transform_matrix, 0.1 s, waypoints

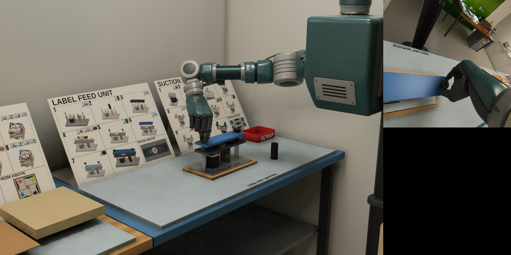R 545 -6 136, 1 1 -100, -88 48 0, 11, tips 15 29 124, 15 64 125, 7 45 62, -10 43 56, -22 42 51. Base. Camera -529 1175 597, 67 -70 -26, -72 -69 0
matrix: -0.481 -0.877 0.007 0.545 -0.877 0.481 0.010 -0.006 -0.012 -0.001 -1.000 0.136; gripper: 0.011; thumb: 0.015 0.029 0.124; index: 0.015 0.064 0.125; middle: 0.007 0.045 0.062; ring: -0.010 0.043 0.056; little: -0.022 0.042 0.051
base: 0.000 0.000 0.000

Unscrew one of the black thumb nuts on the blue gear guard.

matrix: -0.481 -0.877 0.007 0.545 -0.876 0.481 0.009 -0.005 -0.011 -0.002 -1.000 0.136; gripper: 0.000; thumb: 0.015 0.031 0.124; index: 0.016 0.061 0.125; middle: 0.007 0.045 0.063; ring: -0.011 0.043 0.055; little: -0.021 0.041 0.052
base: 0.000 -0.001 0.000
